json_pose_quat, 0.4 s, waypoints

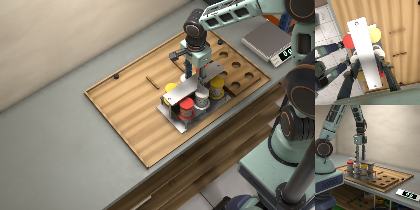R 436 53 166, 0 -1 -100, 100 -1 0, 55. Base. Camera -191 656 1286, 46 -32 -83, -62 -78 -5
{"arm": {"position": [0.436, 0.053, 0.166], "rotation": [0.001, 0.712, 0.702, -0.003], "gripper": 0.055}, "base": [0.000, 0.000, 0.000]}

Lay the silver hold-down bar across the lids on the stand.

{"arm": {"position": [0.436, 0.053, 0.156], "rotation": [0.006, 0.713, 0.702, -0.007], "gripper": 0.043}, "base": [0.000, 0.000, 0.001]}
